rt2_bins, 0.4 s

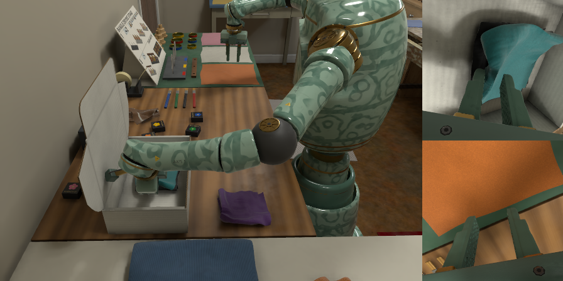R 418 -368 113, 0 -1 -100, -100 1 0, 35. L 518 415 42, 12 -56 -82, 18 -80 58, 20. Base. Camera 224 1051 648, 17 -81 -57, -98 -20 0

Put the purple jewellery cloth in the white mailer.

0 128 128 128 128 128 128 174 126 136 133 155 134 128 207 128 128 128
